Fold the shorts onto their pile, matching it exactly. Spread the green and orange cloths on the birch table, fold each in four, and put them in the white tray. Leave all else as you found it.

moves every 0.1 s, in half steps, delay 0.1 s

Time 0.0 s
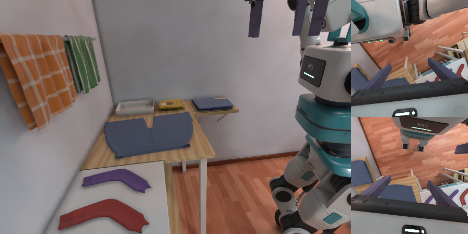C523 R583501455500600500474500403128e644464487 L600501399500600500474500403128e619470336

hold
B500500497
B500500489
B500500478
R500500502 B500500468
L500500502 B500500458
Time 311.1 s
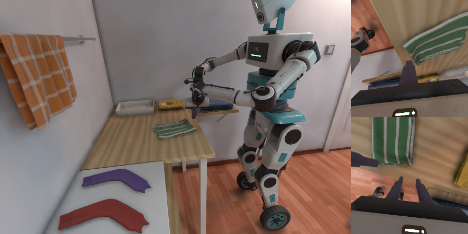C523 R529615541484599503475493596046e566549609 L525613512491581558400493494000e589559424

hold
hold
hold
hold
hold
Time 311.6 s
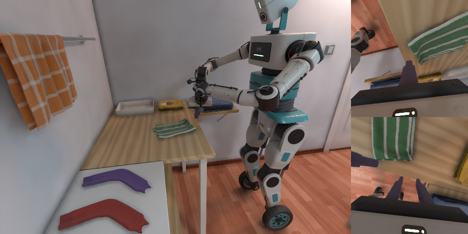C523 R532615542485599503475493597046e570549610 L528613513491581558400493494000e592559424

hold
R502500500498508500500 L494502500498500502500
R506500500496516502503 L488504501
R508500502494518504500 L484504501496498504500
R508500500494520502504 L482504501496498504500
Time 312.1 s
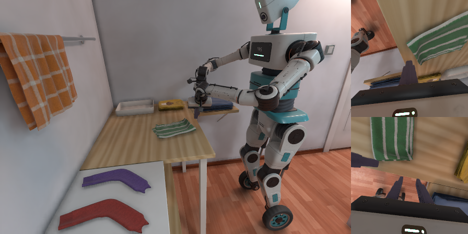C523 R533615542484599503481494598046e570550611 L527614513490581557400492494000e591558425

R508500500494520502500 L482504501496498504500
R508500500494522504506 L480506501496498504500
R508500500492524504500 L478504501496498506500
R510500500492524502500 L476504501496498506500
R510500500492524502500 L476506501494498506500
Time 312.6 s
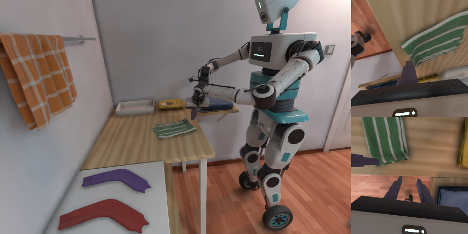C523 R535615542481598500502501600052e572552613 L522615513486583554401488493000e589558428

R508500500492524504500 L476508501494498506500
R508500500494526504500 L476506501494498506500
R510500500492526502503 L476506499494498506500
R510500500492528502500 L476506501494498506500
R508500500492528504505 L474506501494496506500
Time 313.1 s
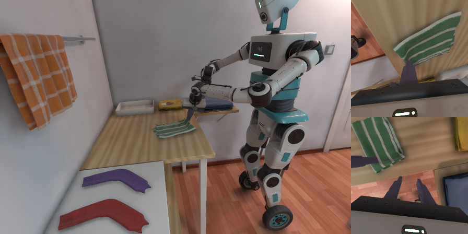C523 R538614542478597497526508596052e575555615 L515617513480585549402482492000e587557432

R508500498492528504500 L474506501496496506500
R510502498492530504506 L474508501496498506500
R508500500490530504500 L474508501494498506500
R508500500490530504500 L474506501494498506500
R508500500492530504500 L476506501494498506500
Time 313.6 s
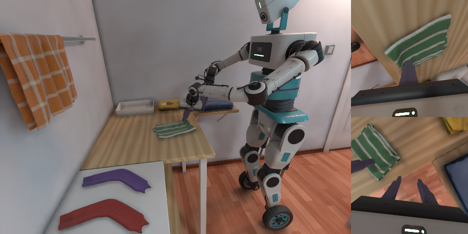C523 R540615542473596496551518584058e578558616 L508619513474586545403476490000e584556437

R508500498492530504500 L476506499494498506500
R506500498490532504500 L476506501494498506500
R506500498490532504504 L476506501494496506500
R508500498490532504500 L476504501496496506500
R508498498490532504505 L478504501496498506500
